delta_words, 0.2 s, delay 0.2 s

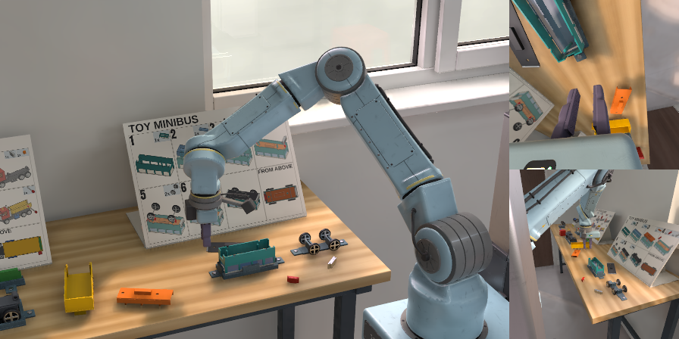R -108 907 1562, -1 100 0, 18 1 -98, 22. Camera 1016, 0 43 90, 100 0 0

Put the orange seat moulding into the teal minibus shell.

R left 78 down 20 near 48 cw 9
